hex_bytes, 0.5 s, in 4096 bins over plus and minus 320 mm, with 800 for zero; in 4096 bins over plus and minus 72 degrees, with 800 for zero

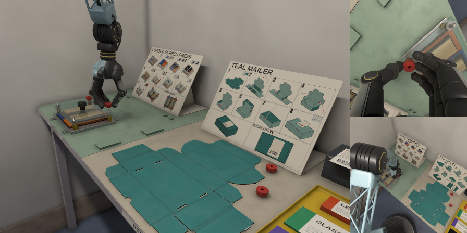R -270 336 1013, -7 100 2, -99 -7 12, 25, tips 0 -24 175, 30 17 177, 0 24 178, -30 18 176. Base. Camera 435, 0 37 93, 100 -1 0

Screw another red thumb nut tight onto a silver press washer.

7F47FC84F800800800EF7800800800800800800800800800800800800800800800
